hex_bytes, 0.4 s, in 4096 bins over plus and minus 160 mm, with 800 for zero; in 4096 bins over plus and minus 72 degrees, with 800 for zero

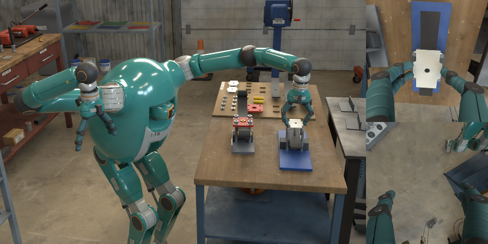R -321 654 1333, 0 100 0, 64 0 77, 126, tips 0 -75 146, 12 74 147, -12 74 147. L 434 751 1627, -2 100 5, 99 3 -16, 53, tips 0 36 145, 12 -35 147, -12 -35 147. Base. Camera 886, -1 41 91, 100 4 0

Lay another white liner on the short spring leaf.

8008008008008008000008008008008008008008008008007FA80187F800800800B27800800800800800800800800800800800800
